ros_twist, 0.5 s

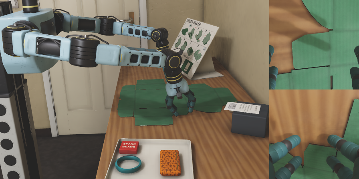R 659 -189 35, 23 19 -95, -97 -1 -24, 38, tips 19 -27 131, 19 27 131, -19 27 131, -19 -27 131. L 644 171 43, 24 -19 -95, -4 -98 18, 112, tips 19 66 131, 19 -66 131, -19 -66 131, -19 66 131. Base. Camera 530 -1318 534, -4 94 -34, 100 3 -5

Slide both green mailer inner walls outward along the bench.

right_twist: {linear: {x: -0.060, y: -0.001, z: -0.015}, angular: {x: 0.00, y: 0.00, z: 0.00}}
right_gripper: {position: 0.038}
right_thumb: {thumb_x: 0.000, thumb_y: 0.000, thumb_z: 0.000}
right_index: {index_x: 0.000, index_y: 0.000, index_z: 0.000}
right_middle: {middle_x: 0.000, middle_y: 0.000, middle_z: 0.000}
right_ring: {ring_x: 0.000, ring_y: 0.000, ring_z: 0.000}
left_twist: {linear: {x: -0.061, y: -0.001, z: -0.015}, angular: {x: 0.00, y: 0.00, z: 0.00}}
left_gripper: {position: 0.112}
left_thumb: {thumb_x: 0.000, thumb_y: 0.000, thumb_z: 0.000}
left_index: {index_x: 0.000, index_y: 0.000, index_z: 0.000}
left_middle: {middle_x: 0.000, middle_y: 0.000, middle_z: 0.000}
left_ring: {ring_x: 0.000, ring_y: 0.000, ring_z: 0.000}
cmd_vel: {linear: {x: 0.000, y: 0.000}, angular: {z: 0.000}}
